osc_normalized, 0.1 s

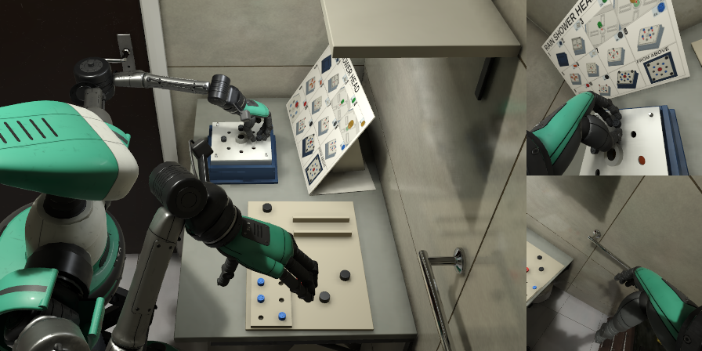R 439 -272 485, 0 0 -100, 100 0 0, 96, tips 15 -12 123, 21 106 124, 4 106 125, -13 107 122, -28 104 102. L 431 516 93, 2 2 -100, -86 -52 -2, 12, tips 14 -33 123, 25 -62 125, 2 -58 124, -10 -43 56, -22 -42 51. Base. Camera 426 -763 1154, 1 72 -69, 100 -1 1

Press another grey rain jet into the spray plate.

[0.000, 0.000, 0.000, 0.000, 0.000, 0.000, -1.00, 0.000, 0.000, 0.000, 0.000, 0.000, 0.000, 0.000, 0.000, 0.000, 0.000, 0.000, 0.000, 0.000, 0.000, 0.000, -0.002, -0.001, 0.029, -0.009, 0.013, 0.002, 0.52, 0.000, 0.000, 0.000, 0.000, 0.000, 0.000, 0.013, -0.015, 0.005, 0.000, 0.008, 0.008, 0.006, 0.014, 0.014, 0.000, 0.000, 0.000]
